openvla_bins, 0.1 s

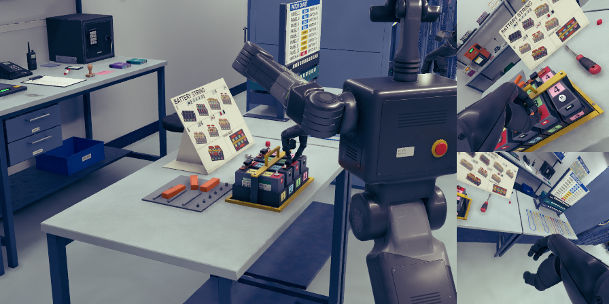R 688 -235 2123, -1 95 32, -47 -28 83, 32, tips 15 24 124, 24 71 126, 6 70 125, -10 40 66, -22 39 60. L 212 17 2101, -7 94 34, 89 21 -40, 0, tips 17 -37 124, 17 -56 125, 7 -45 63, -10 -43 56, -22 -42 51. Base. Camera 792, 0 -95 -31

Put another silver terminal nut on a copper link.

128 128 128 128 128 128 85 128 128 128 128 128 128 128 128 128 128 128 128 128 128 128 128 128 128 129 134 130 0 128 128 128 128 128 128 128 128 128 128 128 128 128 128 128 128 128 128
